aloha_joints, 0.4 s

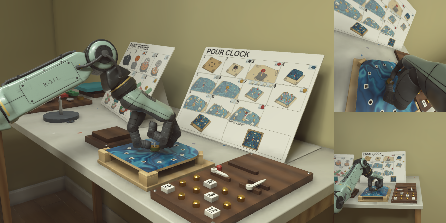R joints -16 8 104 -18 -80 29, 615 107 860, 0 1 -100, 97 -25 0, 8, tips 23 38 128, 24 75 130, 8 54 75, -13 51 67. Torso joints 677. Camera 396 -686 1164, 29 93 -24, 95 -30 0
[-0.278, 0.147, 1.815, -0.309, -1.392, 0.500, 0.07, 0.023, 0.038, 0.128, 0.024, 0.075, 0.130, 0.008, 0.054, 0.075, -0.013, 0.051, 0.067, 0.677]

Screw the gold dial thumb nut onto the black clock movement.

[-0.401, 0.261, 1.658, -0.606, -1.664, 1.106, 0.00, 0.023, 0.042, 0.127, 0.025, 0.070, 0.128, 0.008, 0.054, 0.076, -0.013, 0.051, 0.068, 0.677]
